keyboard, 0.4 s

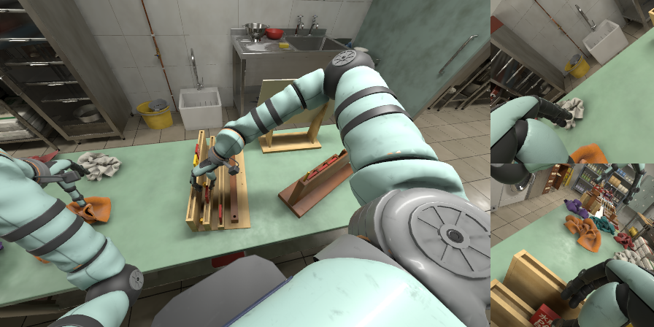R -114 473 286, 2 98 -20, -100 0 -8, 22, tips 12 22 104, 21 56 105, 6 57 105. L -389 367 216, 0 100 0, 48 0 -88, 81, tips 13 10 103, 18 -89 104, 3 -90 105. Base. Head -29 46. Camera 605, 3 77 64, 100 -4 0

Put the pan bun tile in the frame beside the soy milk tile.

R> d1 f23 s2 x9 thumb 0 4 0 index -1 -3 0 middle 0 -4 0
